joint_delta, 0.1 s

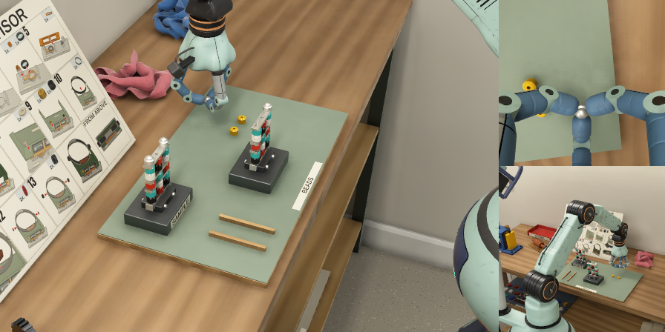R joints 10 40 85 1 48 31, 550 -96 50, -1 0 -100, 75 -66 0, 9, tips 0 -12 132, 11 7 131, -11 6 132. Torso joints 289. Base. Camera 112 955 815, 25 -74 -62, -94 -35 4

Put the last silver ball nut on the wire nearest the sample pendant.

R492469529502505312491t500504497i495497497m505497496 B500500500
